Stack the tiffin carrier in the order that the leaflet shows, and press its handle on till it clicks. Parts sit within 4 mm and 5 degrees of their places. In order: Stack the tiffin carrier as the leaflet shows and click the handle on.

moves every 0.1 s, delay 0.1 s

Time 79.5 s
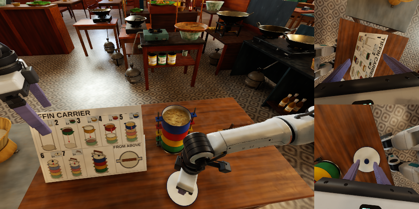C543 R524642291501600501461501408053e597557295 L408581322500600500449500586128e375525255

R500518500
R500515500
R500509500
hold
hold
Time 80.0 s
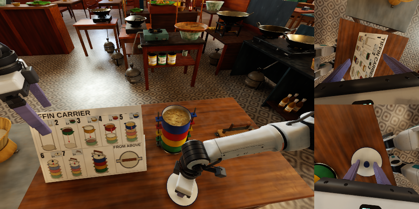C542 R524650291500600500461500408053e596561294 L408581322500600500449500586128e375525255

R500500500500500500460
R500500500500500500460
R500500500500500500460
hold
R500500500500500500460
R500500500500500500473
hold
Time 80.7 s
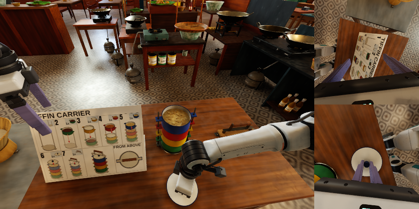C543 R524650291500600500461500408021e596561294 L408581322500600500449500586128e375525255

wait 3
R500489500
R500476500
R500465501
R500457501e503477505
R500451502e502472506
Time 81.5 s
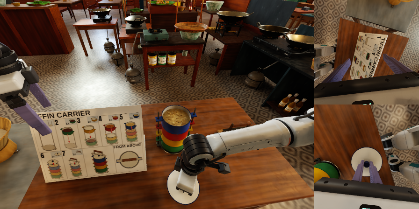C543 R524640291500600501461500408021e597557295 L408581322500600500449500586128e375525255

R500448504
R499447506
R499447509
R499448513
R498450517
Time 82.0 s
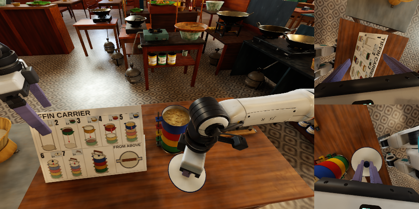C543 R524612294500600501461500408021e599542297 L408582322500600500449500586128e375525255

R497453523
R497458531
R496468540
R496479546
R495489550e487492506
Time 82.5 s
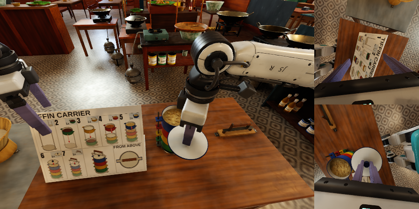C542 R523588309500600500461500408021e596531299 L408581322500600500449500586128e375525255

R495497551
R495500550501500500500
R496502545
R498503534
R499504522
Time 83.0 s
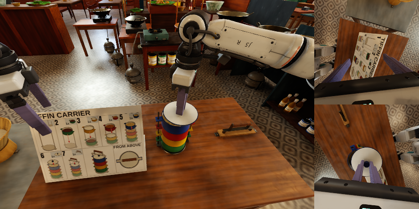C543 R520584333500600499461499408021e586529303 L408581322500600500449500586128e375525255

R499504513
R499503508
R499501505
hold
R500500501
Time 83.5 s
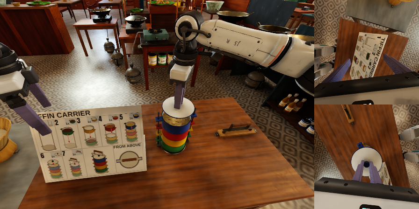C543 R519586343500600500461500408021e583530304 L408581322500600500449500586128e375525255

hold
hold
hold
R500508500
R499516501
R500518501
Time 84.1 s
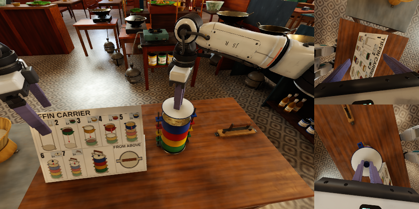C542 R519589343500600500461500408021e583530305 L408581322500600500449500586128e375525255

R500517500
R500515500
R500513500
R500510500
R500507500
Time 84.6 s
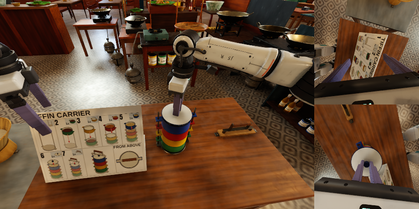C543 R519597344500600500461500408021e583535305 L408581322500600500449500586128e375525255

R500504500
hold
hold
R500502499500500500531
hold
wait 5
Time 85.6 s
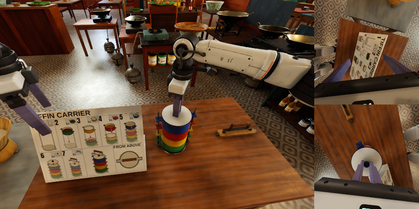C542 R519598344500600500461500408021e583535305 L408582322500600500449500586128e375525255

hold
R500501500
hold
hold
hold
R500491500
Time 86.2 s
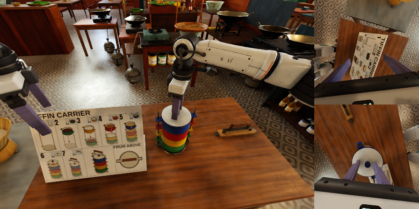C542 R519598344500600500461500408052e583535305 L408581322500600500449500586128e375525255

R502480500
R511473502500497500500
R524475504500493500500
R537488507500492500500
R547503508500491500500
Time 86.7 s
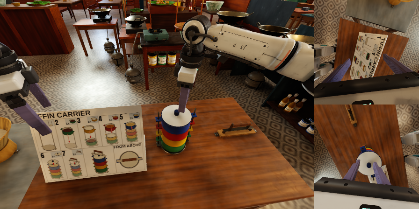C542 R527588345500600500468500405052e587531303 L408581322500600500449500586128e375525255

R551512508500492500500
R550515508500492500500
R549517509500493500500
R549519508499493500500
R548519508500493499500
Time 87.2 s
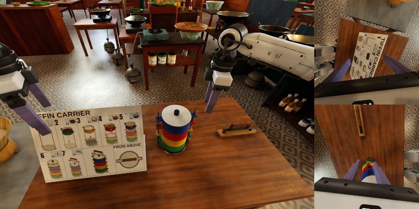C542 R554595349499600500483500402052e603535295 L408581322500600500449500586128e375525255

R548520508500493499500
R548520508500494500500
R547521508500494500500e514504487
R546521508500493500500e511503489
R544521508500493499500
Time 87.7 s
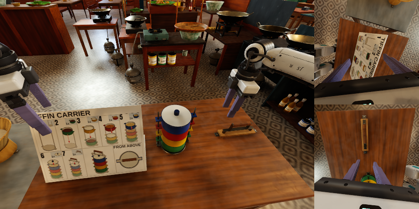C543 R581607354499600500496500400052e613539287 L408582322500600500449500586128e375525255

R544522507500494499500
R542522507501494500500
R540524507501493500500
R536524506500493499500
R522521504500496499500
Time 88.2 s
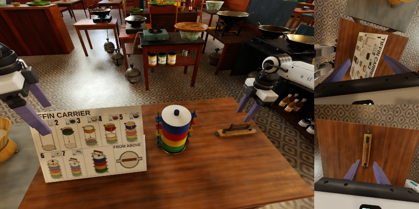C542 R602618357499600500507500400052e615542284 L408581322500600500449500586128e375525255

R509517502501498500500
R503511501
R502507501
R501504501500499499500
hold
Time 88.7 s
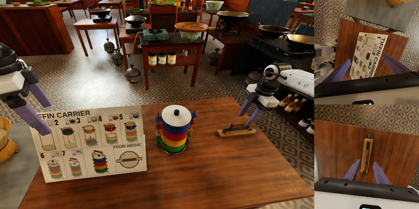C542 R609626359500600500512500401052e614546285 L408582322500600500449500586128e375525255

R500501500
hold
hold
hold
R500509500500501500500
R500519501
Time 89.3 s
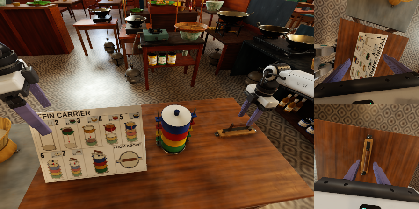C543 R609627359500600500512500401052e614546285 L408582322500600500449500586128e375525255

R500524501
R500524501
R500522500
R500519500
R500511500
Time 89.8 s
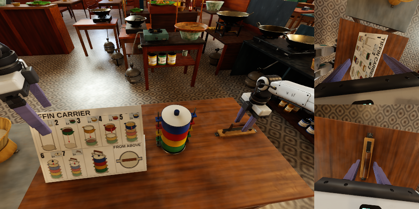C543 R609640359500600500512500401052e611551287 L408582322500600500449500586128e375525255

hold
hold
R500499500500500500460
R500500500500500500460
R500500500500500500460
hold
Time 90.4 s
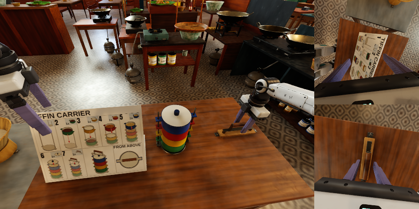C543 R609642359500600500512500401052e610552287 L408582322500600500449500586128e375525255

R500500500500500500465
hold
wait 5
R500489500
R500477500
R500465500
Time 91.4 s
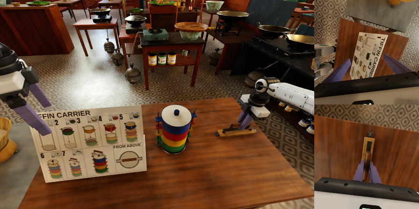C543 R609640359500600500512500401019e611552287 L408582322500600500449500586128e375525255

R498458500
R495452499
R493449498
R489449498500499501500
R484451497
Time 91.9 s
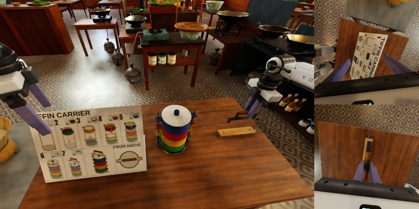C543 R607616359500600500512500401019e615542284 L408582322500600500449500586128e375525255

R478453496e500481502
R473456496e496482504
R467461495e494484506
R462466493499499500500e492487507
R456472493e490492509
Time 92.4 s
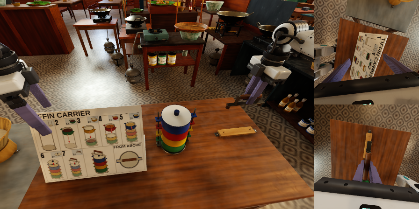C542 R594591356500600501513501401019e615533285 L408582322500600500449500586128e375525255

R452480492e488495511
R450487491e486494512
R449492492e484495513
R449495492500499500500
R449498491
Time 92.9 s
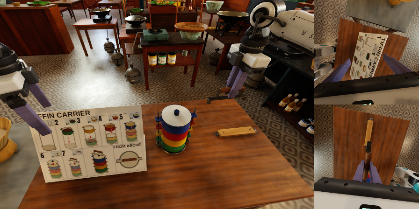C543 R571581352500600500513500401019e608529291 L408582322500600500449500586128e375525255

R451500491
R452500492
R453500492
R455500492500499501500
R457500493
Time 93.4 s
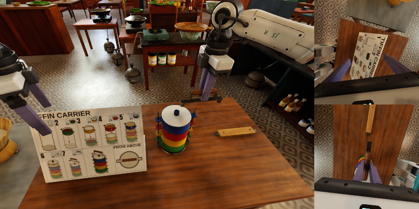C543 R540581347500600500514500401019e595528299 L408582322500600500449500586128e375525255

R460501494
R470502495
R481502497
R489502498
R493501499
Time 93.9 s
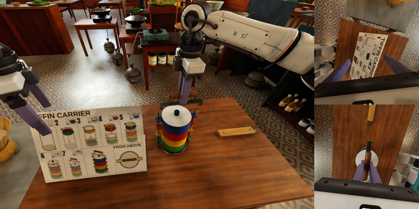C543 R522581344500600500515500401019e584528304 L408582322500600500449500586128e375525255

R495501499
hold
R499500500
hold
hold
hold
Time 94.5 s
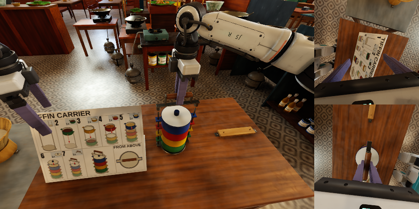C543 R519582344499600500515500401019e582528304 L408582322500600500449500586128e375525255

R501504499
R501509499499500499500
R500510499
R499509500
R500510500
R501512500
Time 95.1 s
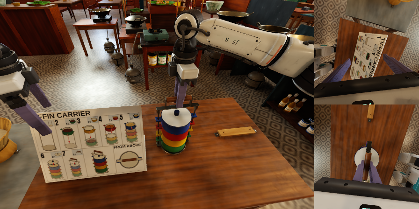C543 R519585343500600499515499401019e582530305 L408582322500600500449500586128e375525255

R500511500
R500510500
R500510500
R500512500
R500513500
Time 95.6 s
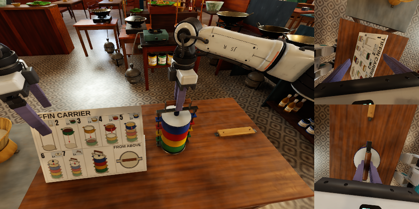C542 R519590344500600500515500401019e582532305 L408582322500600500449500586128e375525256

hold
hold
R500508500
R500504499
R500500499
R500497500
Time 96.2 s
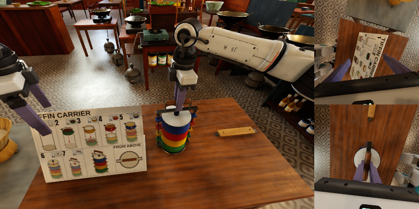C542 R519590344500600500515500401019e583532305 L408582322500600500449500586128e375525256

R500496500
hold
R500496500500500500500
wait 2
R500498500
R500499500500500500533e501496499
R500500500
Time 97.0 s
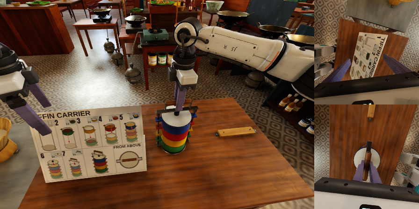C543 R519590343500600499515499401019e582532304 L408582322500600500449500586128e375525255

hold
hold
hold
hold
hold
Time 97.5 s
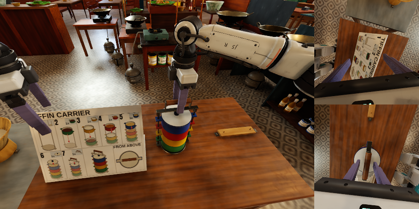C543 R519589344500600499515499401052e583530305 L408581322500600500449500586128e375525255

hold
R500489499
R500477499
R501469499
R505469497
R518477488
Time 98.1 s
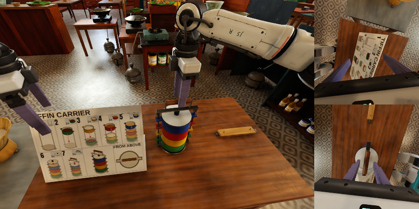C542 R520581343500600499515499401052e582527304 L408581322500600500449500586128e375525255

R532488479e534491486
R539496474e542491480
R541499472e544496476
R540501472
R538500473
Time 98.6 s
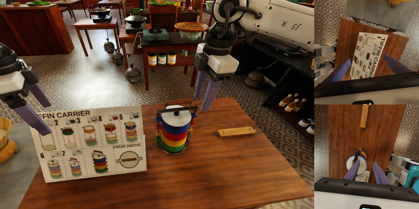C542 R538574331500600500515500401052e600523296 L408582322500600500449500586128e375525255

R531500479
R522501485
R510501492
hold
R500500500
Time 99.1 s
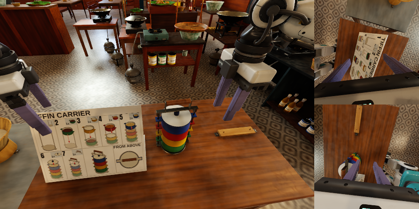C542 R550574322500600500515500401052e613525286 L408582322500600500449500586128e375525255

hold
hold
hold
hold
hold
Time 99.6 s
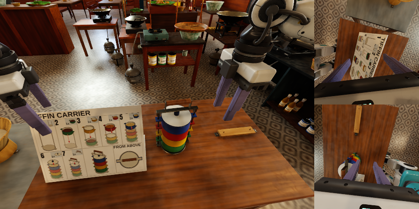C543 R550574322500600499515499401052e613525286 L408582322500600500449500586128e375525255

hold
hold
hold
hold
hold
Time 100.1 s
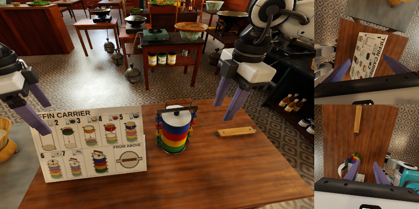C543 R550574322500600499515499401052e613525286 L408582322500600500449500586128e375525255

done
